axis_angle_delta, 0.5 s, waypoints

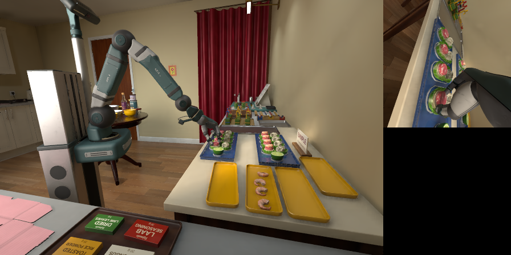R 574 -81 40, 22 -45 -87, 90 44 0, 16, tips 15 24 124, 15 68 126, 6 44 69. Base. Camera 354 -909 314, 13 97 -23, 99 -14 -4

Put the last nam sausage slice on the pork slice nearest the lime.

position: 0.0 0.0 0.9; gripper: 2.6; thumb: 0.0 -0.8 0.0; index: 0.0 0.8 0.0; middle: 0.0 0.0 0.1
base: 0.0 0.0 0.0
